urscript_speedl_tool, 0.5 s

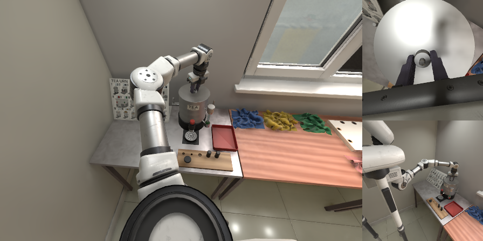R 80 458 657, -10 98 14, 82 0 57, 29. Base. Camera 744, 0 74 67, 100 0 0

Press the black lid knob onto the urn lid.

speedl(in_tool([0.004, 0.000, -0.033, 0.00, 0.00, 0.00]), a=5)
rq_move(153)
set_base([0.000, 0.000, 0.000])
